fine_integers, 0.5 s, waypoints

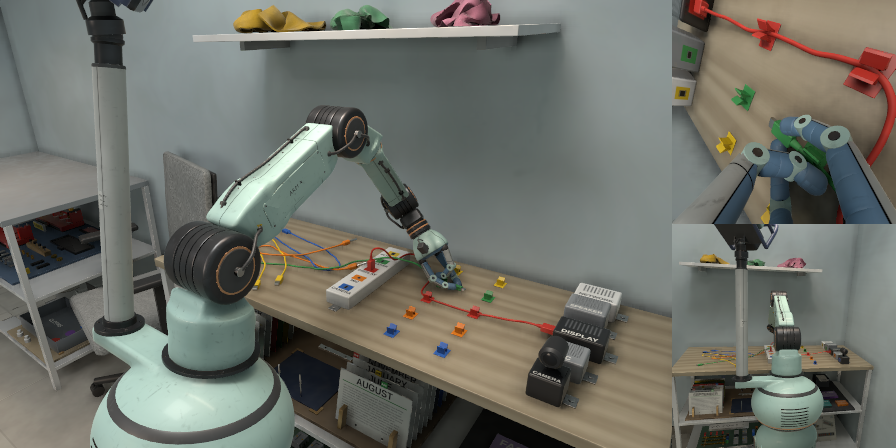R 548 -182 15, -8 -68 -73, 9 72 -68, 21, tips 0 29 103, 11 -2 145, -16 3 147. Base. Camera -478 -604 622, 73 57 -37, 60 -80 -3
54769,-18194,1518,-1765,-28792,11407,2143,0,2864,10294,1069,-201,14480,-1640,271,14721,0,0,0

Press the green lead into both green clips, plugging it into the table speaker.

54799,-20644,2223,-1220,-28446,12762,658,0,2707,10025,-559,-30,13737,56,-16,13967,-1,-17,-11
